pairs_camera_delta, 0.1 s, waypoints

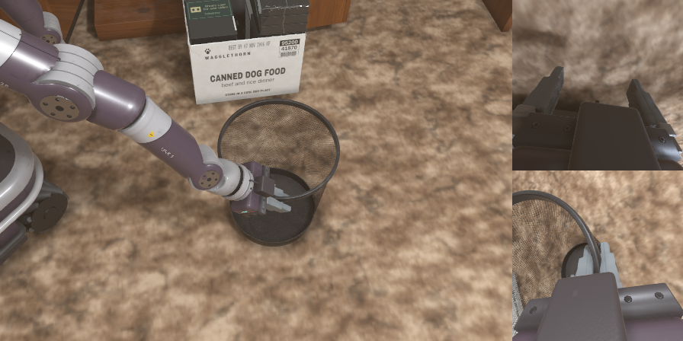R 54 67 1045, 67 32 67, -10 93 -35, 11. L -471 -190 1315, -2 54 84, 82 50 -29, 94. Camera 1170, 2 -54 -84

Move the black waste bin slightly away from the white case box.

R: position x=-2 y=-1 z=+0 rotation rx=+1.0 ry=+0.2 rz=-0.1 grip=+34 | L: position x=+0 y=+0 z=-1 rotation rx=+0.0 ry=+0.1 rz=+0.0
